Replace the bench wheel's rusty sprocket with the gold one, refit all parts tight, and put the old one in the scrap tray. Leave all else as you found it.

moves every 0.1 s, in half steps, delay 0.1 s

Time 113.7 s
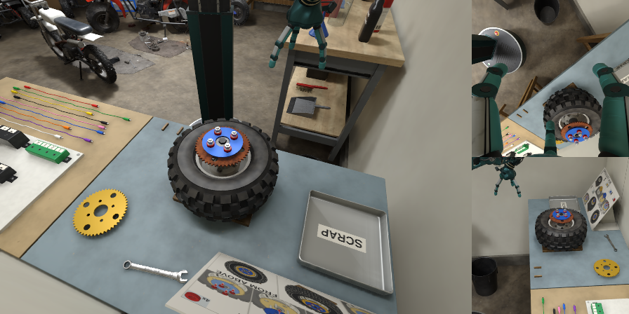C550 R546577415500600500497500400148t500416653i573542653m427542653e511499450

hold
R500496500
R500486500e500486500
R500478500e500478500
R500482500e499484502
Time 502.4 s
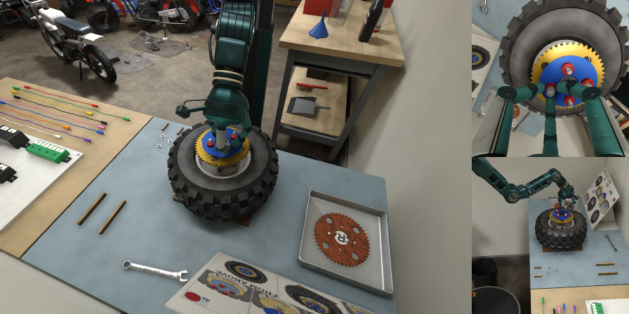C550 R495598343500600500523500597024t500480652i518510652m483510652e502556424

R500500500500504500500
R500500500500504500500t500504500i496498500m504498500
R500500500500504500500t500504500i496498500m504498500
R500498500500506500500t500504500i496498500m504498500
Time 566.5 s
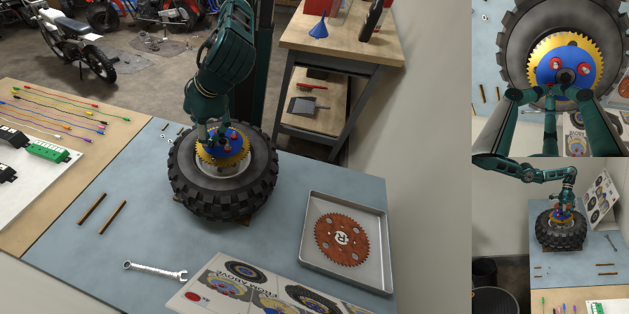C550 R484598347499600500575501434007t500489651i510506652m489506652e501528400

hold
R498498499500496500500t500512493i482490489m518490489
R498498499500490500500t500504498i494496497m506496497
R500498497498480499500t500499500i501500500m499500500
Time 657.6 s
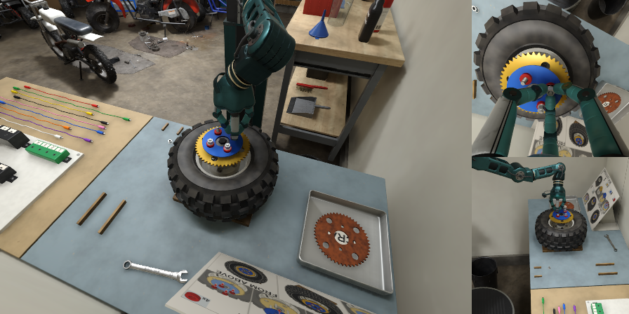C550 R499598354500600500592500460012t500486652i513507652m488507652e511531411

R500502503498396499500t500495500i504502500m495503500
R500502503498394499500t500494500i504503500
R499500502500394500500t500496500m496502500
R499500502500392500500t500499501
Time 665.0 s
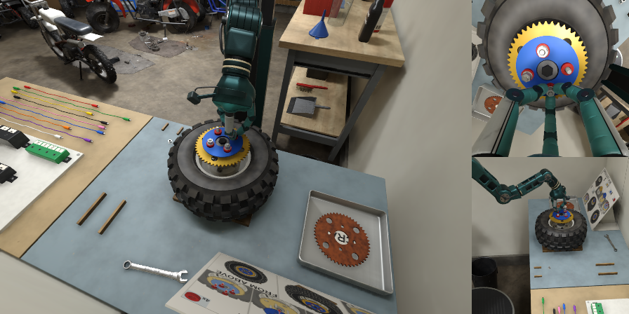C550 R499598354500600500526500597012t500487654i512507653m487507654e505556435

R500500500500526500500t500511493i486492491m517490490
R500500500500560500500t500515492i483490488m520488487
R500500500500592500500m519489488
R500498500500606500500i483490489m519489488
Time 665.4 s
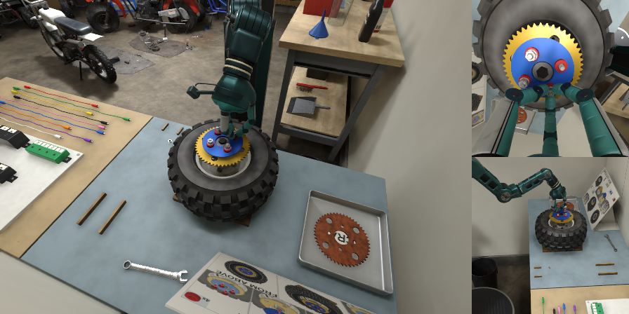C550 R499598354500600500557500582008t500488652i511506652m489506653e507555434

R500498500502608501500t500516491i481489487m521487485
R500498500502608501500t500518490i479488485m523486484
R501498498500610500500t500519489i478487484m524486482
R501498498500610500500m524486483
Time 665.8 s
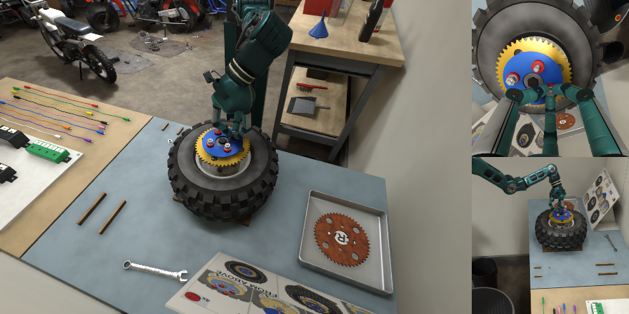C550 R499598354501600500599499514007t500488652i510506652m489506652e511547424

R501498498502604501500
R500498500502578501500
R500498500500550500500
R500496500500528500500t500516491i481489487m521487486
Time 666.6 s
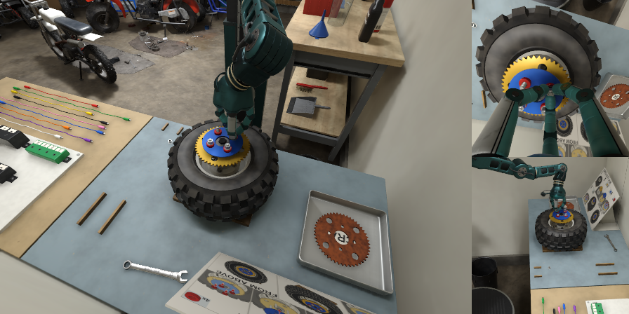C550 R499598354500600500581500441008t500488652i511506652m489506652e510526408

hold
Rt500507497i492495495m509494495
R500498500500496500500t500500501i499500500m501500500
R500498500500484500500t500499500i501500500m499500500
R500500500500472500500t500499499i501500499m499501499
R500500500500450500500t500498499i501501499m498501499
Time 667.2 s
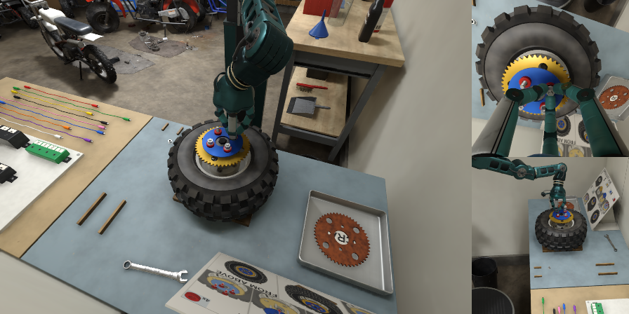C550 R499598354500600500584500445011t500487653i512507653m488507653e510528409

R500502500498420499500t500498500i502501500m498501500
R502502501498400499500t500494500i505503500m495503500
R500500503500394500500t500494500
R499500502500394500500t500496500i503501500
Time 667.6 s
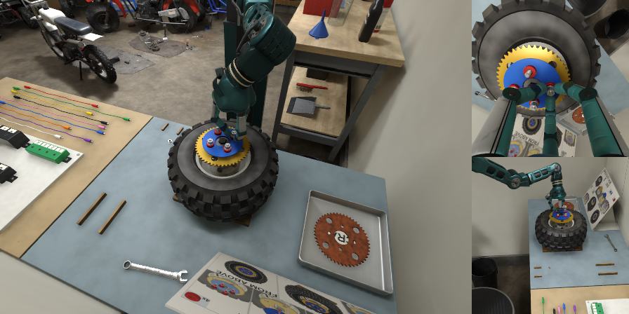C550 R500598354501600500600499498017t500483653i515509652m486508652e511542420

R499500502500394500500t500499500
R499502502500392500500
R499502502500394500500
R497500500497410500500
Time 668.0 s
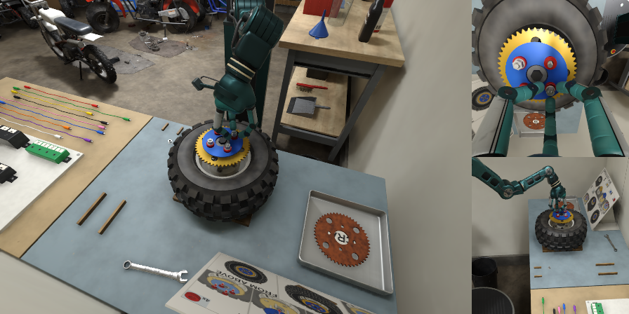C550 R500598354500600501570499571024t500479652i517510652m483510652e509553431

R498500499497436500500
R500500500500462500500
R502500501501480498500
R499500502500492497500
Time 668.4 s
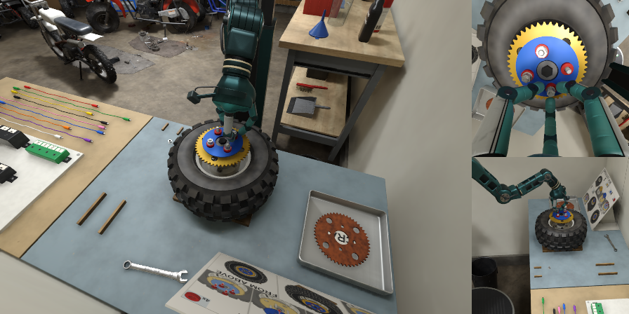C550 R499598354499600500526500597024t500479652i517510652m483510652e505556435

R499500502500498500500
hold
R500500500500500500500
hold
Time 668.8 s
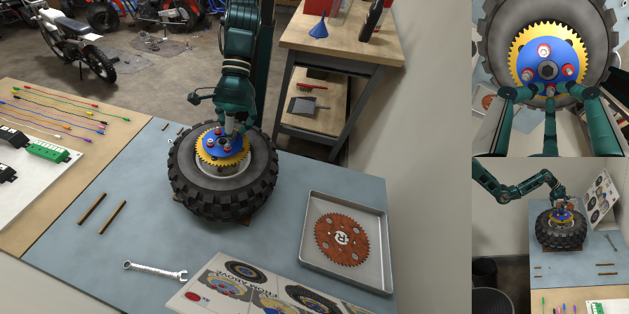C550 R499598354500600500522500598024t500479652i517510652m483510652e505556436

Rt500505500i496498500m504498500
R501500498500502500500
R501500498500504500500t500505500i496498500m504498500
R500500500500506500500t500505500i496498500m504498500
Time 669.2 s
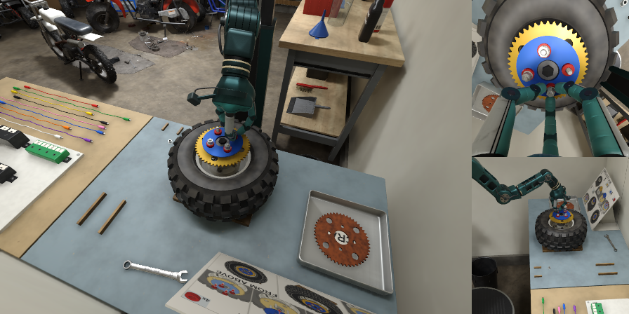C550 R499598354500600500523500597016t500484652i515508652m486508652e505556435

Rt500505500i496498500m504498500
R500500500500504500500t500505500i496498500m501500500
R500500500500510500500t500504498i495497497m505497497
R500500500500516500500t500510494i486492491m514492491
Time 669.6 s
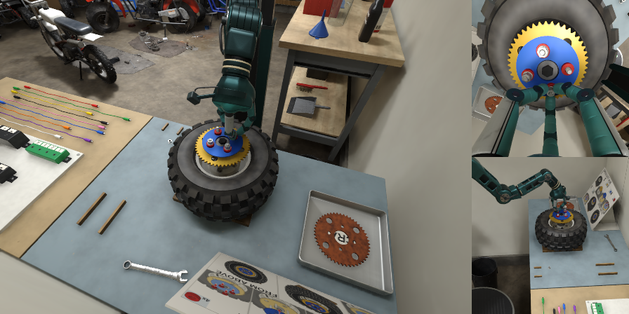C550 R499598354500600500527500596011t500488653i512507653m487507653e505556435

R502500501500540500500t500516490i479488486m522488486
R502500501500578500500t500513493i484491490m517490490
R502500501500602500500
R502498501502608501500t500514492i482490489m518490489
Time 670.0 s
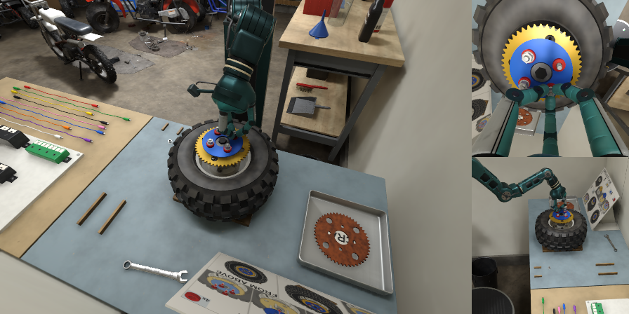C550 R499598354501600500565500576008t500489652i511506652m489506652e507555433

R501498498502610501500t500516491i480489487m520488487
R501498498502610501500t500518490i478488485m522487485
R501498498500608500500
R501498498500608500500
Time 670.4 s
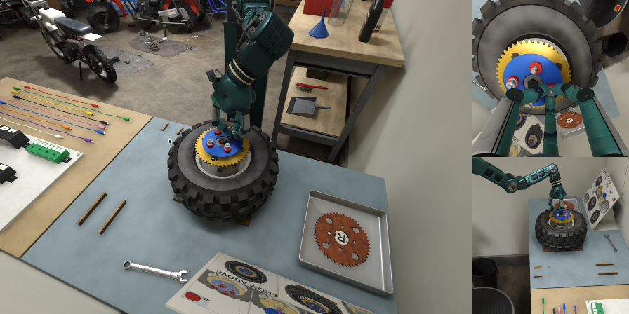C550 R499598354501600500600499504007t500489652i511506652m489506652e511545422

R501498498502594501500
R501498498503566500500
R501498498501538498500
R501498498501520498500
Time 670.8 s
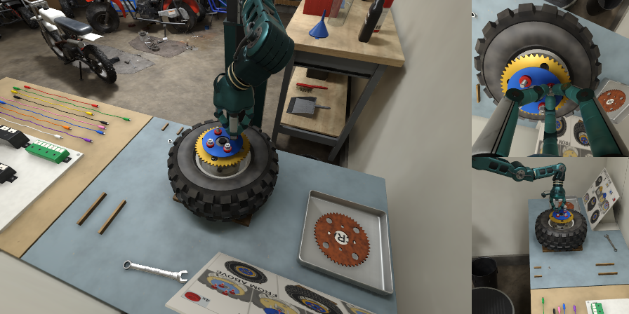C550 R499598354500600500584500446007t500489652i511506652m490506652e511530410

R501498498500510500500
hold
Rt500515491i481489487m519489487
Rt500513493i484491490m516491490
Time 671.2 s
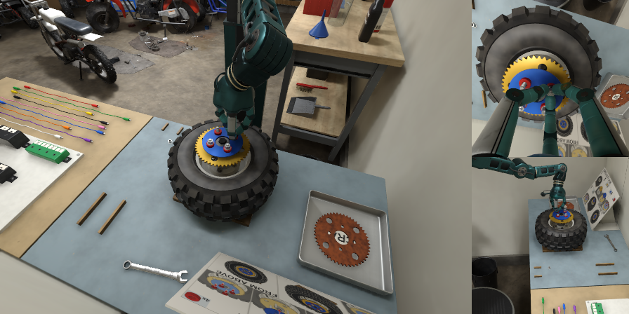C550 R499598355499600500580501441007t500489652i511506652m489506652e510525408

Rt500515491i482489488m518489488
R501498498500498500500t500508496i490494495m510494495
R501498498500494500500t500501500i499500500m501500500
R501500498498486499500t500499500i501500500m499500500
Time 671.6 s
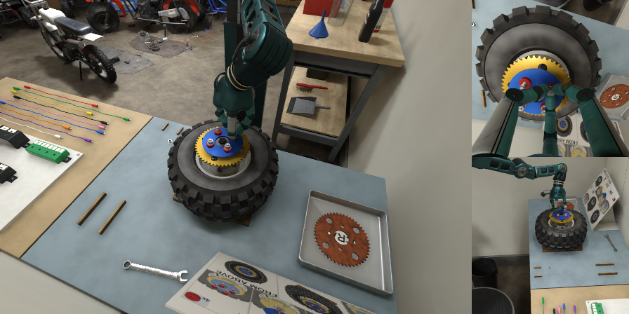C550 R499598354500600500581501442008t500488652i511506652m489506652e510525408

R501500498500474497500t500499499i501501499m499501499
R500500500500450500500t500499499i501501499m498501499
R500502500500418500500t500498500i502501500m497501500
R502502501500400500500t500495500i504503500m496503501
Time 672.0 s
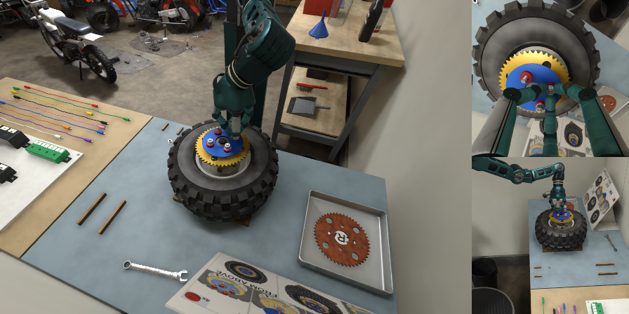C550 R499598354501600500595499469013t500485652i513508652m488507651e511533413

R500500503500394500500t500494500m496502501
R499502504500394500500t500496500
R497502503499394502500t500499500m498501500
R497500500497394500500
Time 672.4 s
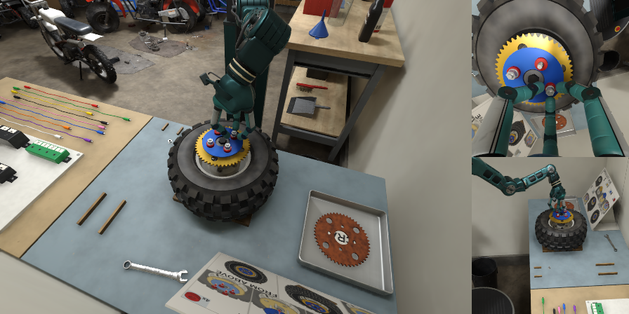C550 R500598354501600501588499547023t500479652i517510652m484509652e510548426

R499500502498394499500
R499500502500408500500
R498500499500436500500
R498500499498462499500
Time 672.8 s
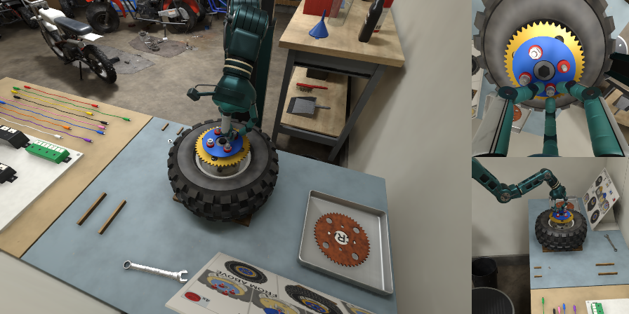C550 R499598354500600500535500594024t500480652i517510652m483510652e506556435

R500502500500480500500
R499502502500492500500
R500500500
hold
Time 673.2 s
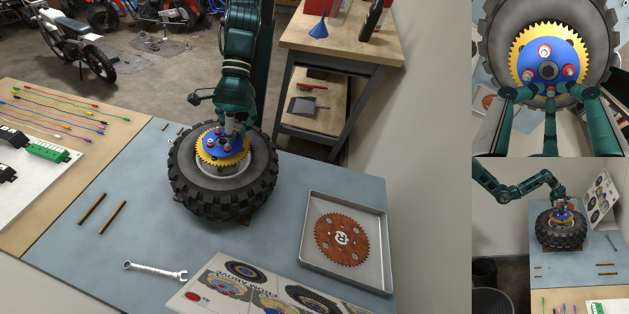C550 R499598354500600500522500598024t500480652i517510652m483510652e505556436

hold
Rt500505500i497498500m504498500
R502500501500504500500
Rt500505500i497498500
R500500500500504500500t500505500i496498500m504498500
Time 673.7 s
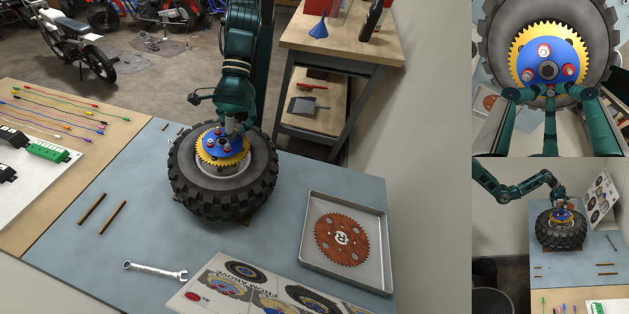C550 R499598354500600500523500597017t500484652i515509652m486508652e505556436

R500498500500506500500t500505500m504498500
R500498500500506500500t500505500i496498500m504498500
R500500500500512500500t500504498i496498498m504498498
R499500502500526500500t500510494i487492492m513493492
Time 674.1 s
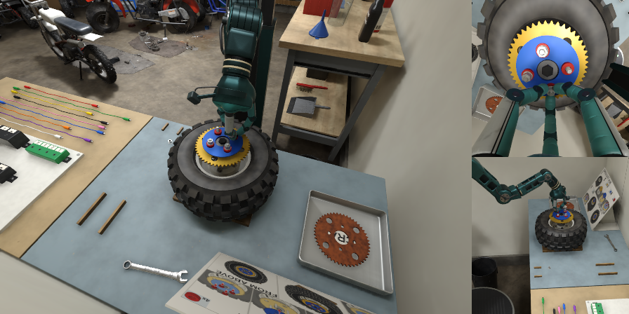C550 R499598354500600500528500596011t500488653i513508653m488507653e505556435

R500500503501558498500t500517489i479488485m521488485
R502500501503592500500t500519488i478487484m523487483
R502498501502606501500t500518489i479488485m522487484
R502498501500610503500i479488486m521488485
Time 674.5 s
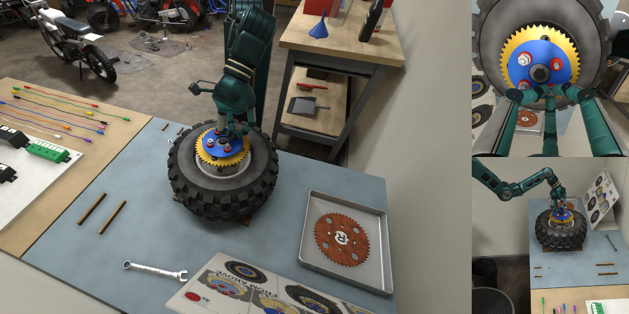C550 R499598354501600501572499570007t500489652i511506651m490506651e508554432

R502498501502610501500
R503498500502610501500
R503498500502610501500
R501498498500604500500
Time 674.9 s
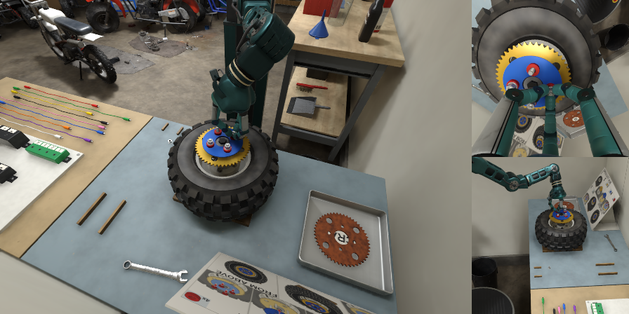C550 R499599354500600500600500493007t500489652i511506651m490506651e511543421

R501496498500580500500
R503496500502552501500
R503496500501528498500
R501496498501514498500t500515491i482490488m518489488
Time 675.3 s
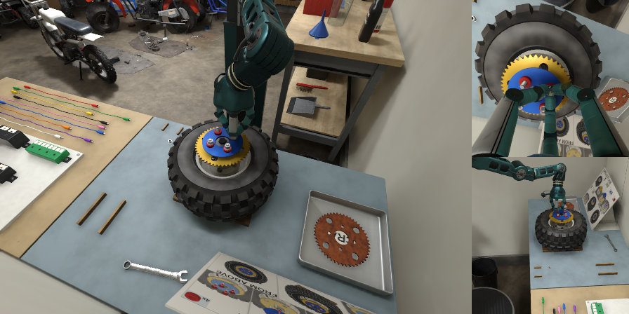C550 R499598354499600500583501444007t500489652i511506651m490506651e511528410

Rt500516491i482489488m519489488
Rt500514493i484490490m516490490
Rt500513493i486491491m515491491
Rt500515492i484490490m517490489
Rt500510495i489493494m511493494
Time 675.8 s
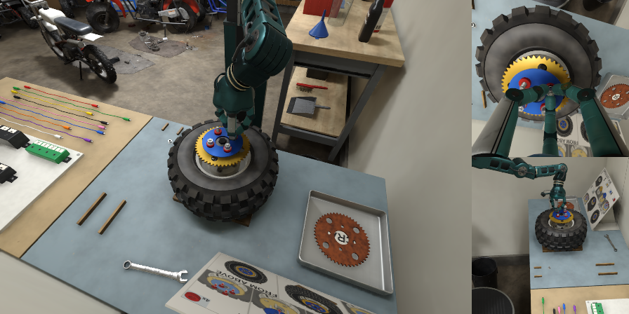C550 R499598354500600500580500441008t500488652i511506651m490506651e510525408

R500498500498496499500t500503498i496498498m504498498
R501498498498490499500t500499500i500500499m499500500
R503500500500480500500t500499500i501500500m499501500
R503500500500464500500t500499500i501501500m498501500
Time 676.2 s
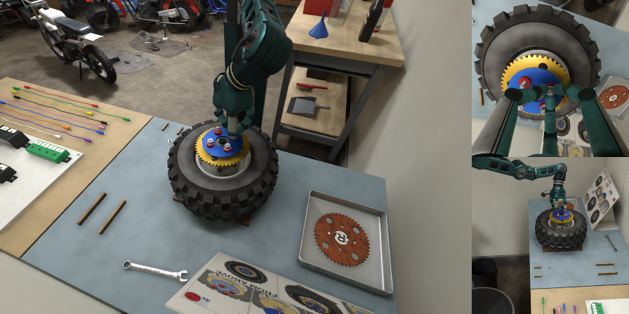C550 R499598354500600500584500445011t500486652i512507652m489507652e510527409

R500502500500434500500t500499500i502501500m498501500
R500502500500408500500t500495499i504502500m496502500
R500502503500396500500t500495499i504502500m496502500
R500500503500394500500
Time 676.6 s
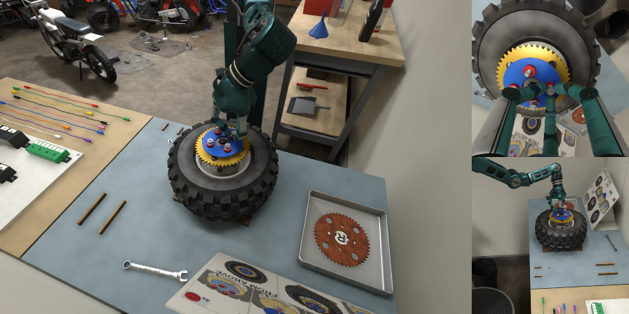C550 R500598354501600500600499498018t500482652i515509652m486508652e511540418

R499500502500394500500m498501501
R497500503500394500500i501500501
R497502503498392499500t500500501
R499500502498398499500m499500500
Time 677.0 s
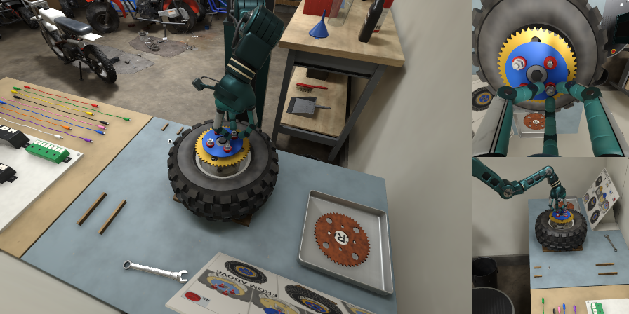C550 R500598354500600501570499571023t500480652i517510652m483510653e509552430

R498500499497422500500
R498500499497450500500
R500500500500472500500
R500502500501486498500
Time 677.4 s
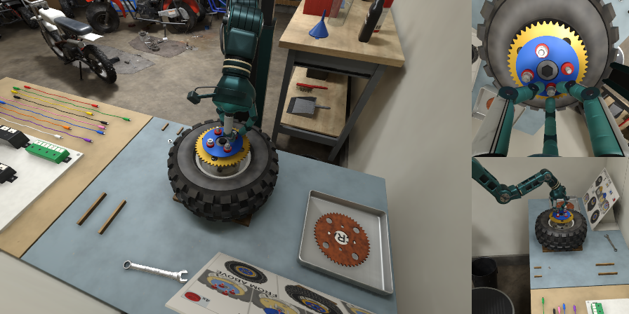C550 R499598354500600500525500597024t500480653i517510653m483510652e505556435

hold
R499500502
R500498503500500500500
hold
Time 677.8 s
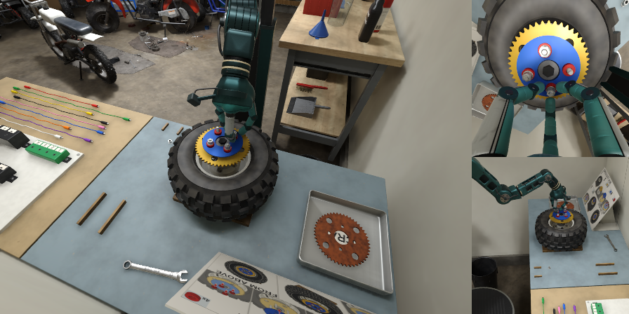C550 R499598354501600500522500598024t500480653i517510653m483510653e505556435

R500500500t500504500i497498500m502499500
R501502498500502500500t500506500i495497500m504497500
R501500498500504500500t500506500
R500500500500504500500t500506500i495497500m505497500
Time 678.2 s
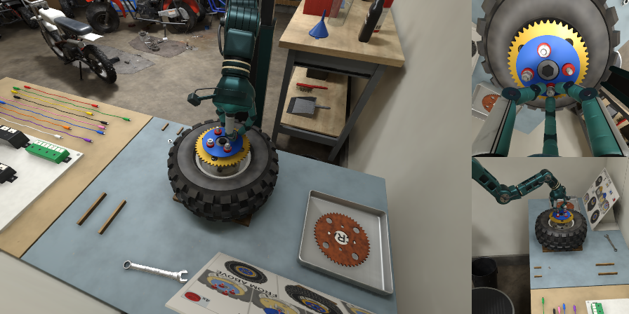C550 R500598354500600500522500597016t500484653i514508653m485509653e505556436

R500500500500506500500t500506500i495497500m505497500
Rt500501499i499500499m505497500
R500500500500506500500t500505497i493496496m505497497
R499500502500512500500t500513493i484491490m514492491
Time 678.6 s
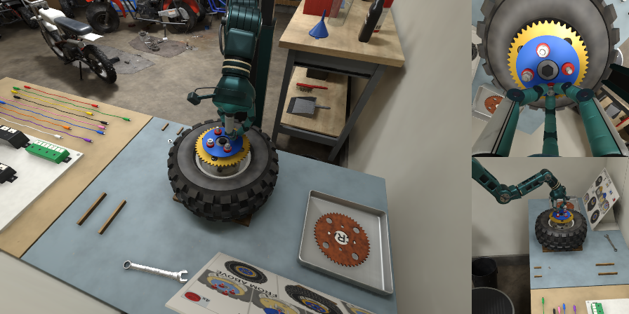C550 R500598354500600500526500597011t500487653i513507654m488507654e505556435

R500500500500526500500t500516492i480489488m517490488
R500500500502560501500i482489489
R502498501502592501500
R502498501500606500500t500515492i482489488m517490489
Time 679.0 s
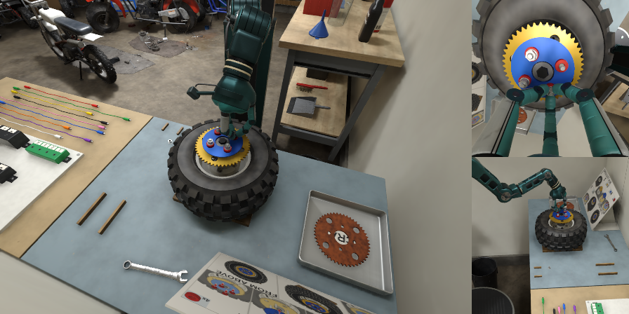C550 R499598354501600501557499582008t500489652i511506652m489506652e507555434

R502498501500608500500t500517491i479488486m519489487
R502498501502608501500t500519489i477487484m521488485
R503498500502610501500i476486483m522487484
R503498500502610501500
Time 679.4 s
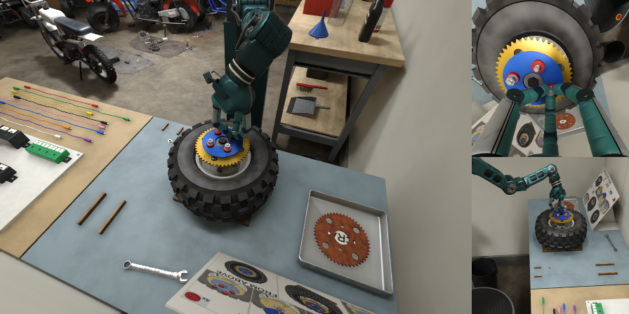C550 R499598354501600500599499514007t500489652i511506652m490506652e511547424

R501498498502604501500
R501498498502580501500
R500498500500552500500
R502498501500528497500
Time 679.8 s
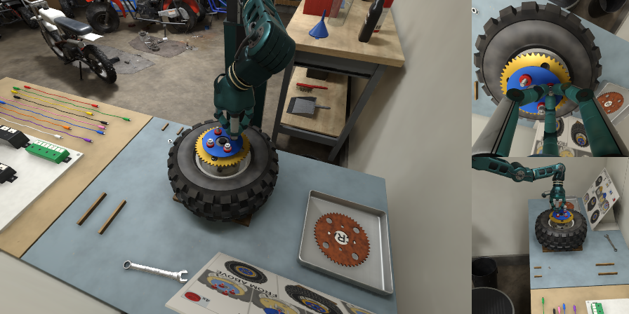C550 R499598354499600500586501449007t500489652i511506652m490506652e511530411

R502498501501514498500
hold
Rt500514492i483489489m516491490
Ri483489489m515491490
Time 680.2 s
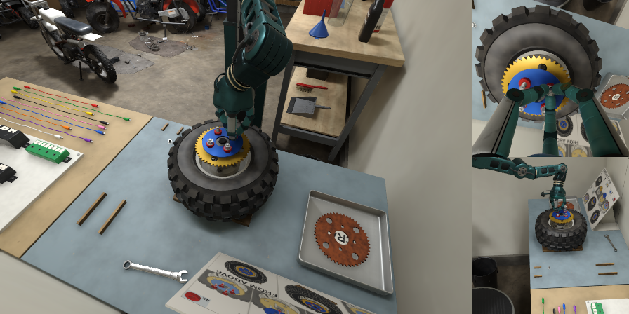C550 R499598354500600500580500441007t500489652i511506652m490506652e510525408

Ri483489489
Ri484489490
hold
R501498498t500511495i487492493m512493493
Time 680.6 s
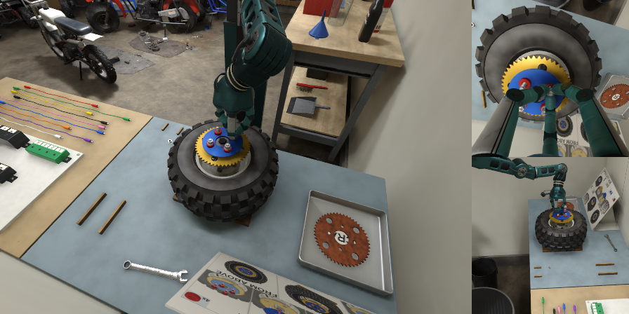C550 R499598354500600500581500441008t500489652i511506652m489506652e510525408

R501498498500496500500t500504499i496497498m504497498
R501498498498492499500t500499500i501500500m499500500
R501500498498480499500m499501500
R500500500500464500500t500499499i501501499m498501500
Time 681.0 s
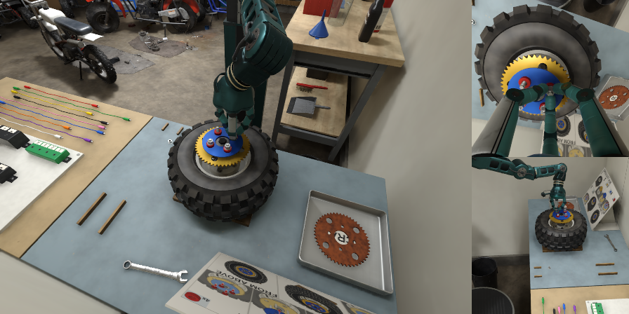C550 R499598354500600500583500445011t500486653i512507653m489507652e510526409

R500500500500434500500t500499499i502501499m498501500
R502502501500408500500t500495499i505503499m495503500
R502502501500396500500t500494499i505503500
R499500502500394500500i503502500
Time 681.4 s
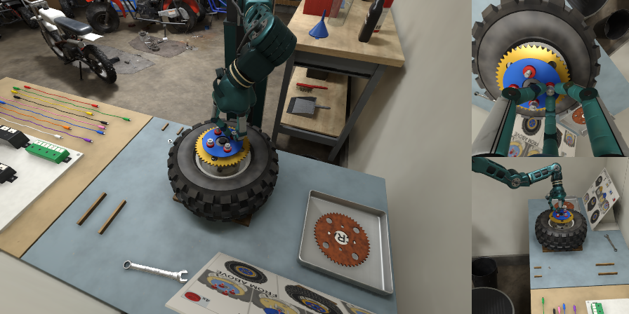C550 R500598354501600501600499497018t500483652i515509652m485509652e511540418

R499500502499394502500t500498500
R499500502497394500500
R499500502498394499500
R499500502500398500500
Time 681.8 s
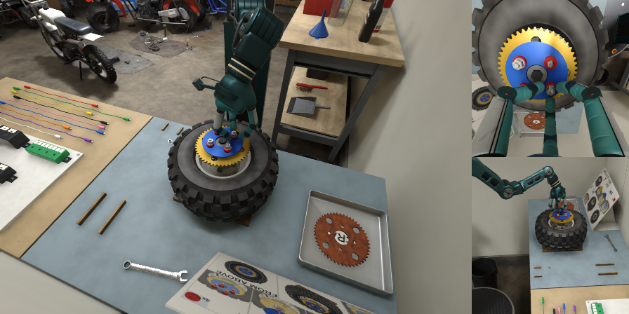C550 R500598354500600500570500571024t500479652i517510652m483510652e509552430

R497500500500422500500
R497502500498450499500
R500502500498472499500
R502500501500486500500
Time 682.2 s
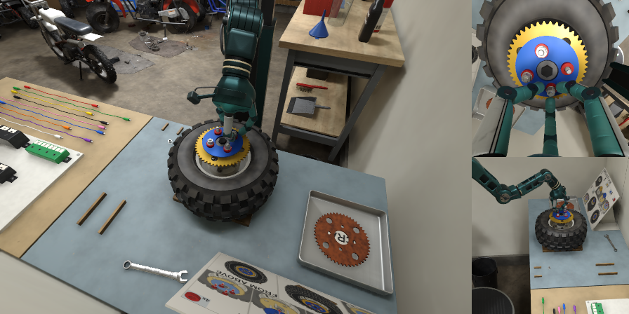C550 R499598354500600500526500597024t500479652i517510652m483510652e505556435

R500500500500494500500
hold
hold
hold
R500498500500502500500t500504500i496498500m504498500
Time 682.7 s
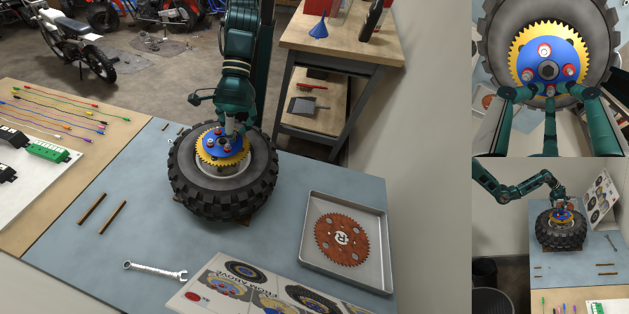C550 R499598354500600500522500598024t500479652i517510652m483510652e505557436

R500498500500504500500
R500500500500504500500t500504500m504498500
R500500500500504500500t500504500i496498500m504498500
R500500500500506500500t500504500i496498500m504498500
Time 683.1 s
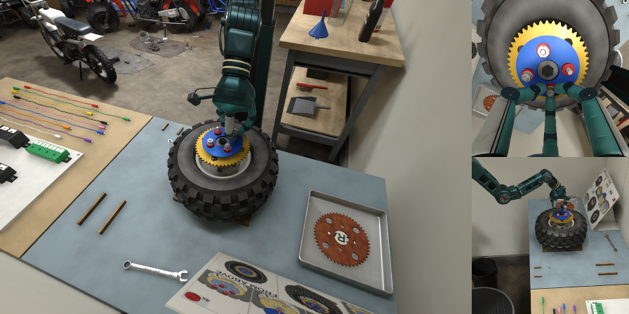C550 R499598354500600500524500597015t500484652i514508652m487508652e505556436

R500500500500506500500t500504500i496498500m504497500
R500500500500512500500i501500500m500500499
R500500500500526500500t500508496i489493493m512493493
R500502500502560501500t500516490i478487484m523487484
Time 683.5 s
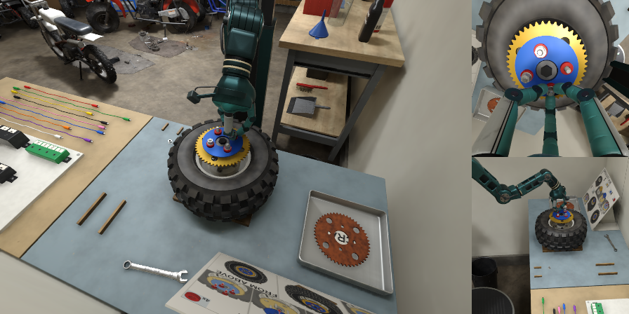C550 R499598354500600500532500595012t500487653i513507653m488507653e505556435

R502500501503592500500t500522485i471483477m530483476
R500498500500606500500i472484479m529484478
R500498500499608502500t500521487
R501498498500608503500
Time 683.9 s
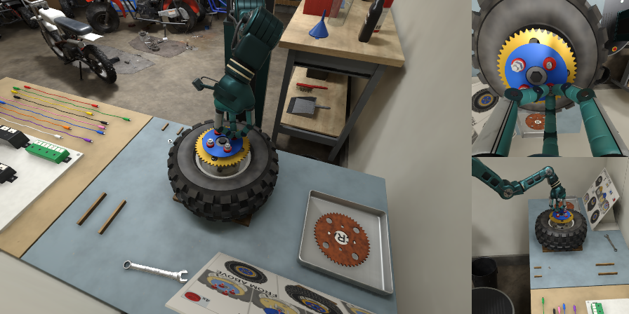C550 R499599354501600500585499553007t500489651i510506651m490506652e509552430

R501498498502608501500i473485480
R501498498500608500500
R501498498500602500500
R501498498500580500500
